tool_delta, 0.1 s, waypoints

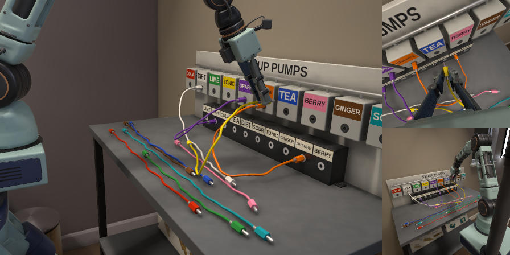R 192 151 869, 47 87 15, 32 -1 -95, 15. Base. Camera 1221, 1 27 96, 100 -2 0

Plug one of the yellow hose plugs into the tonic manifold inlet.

R502459526508501487485 B500500500
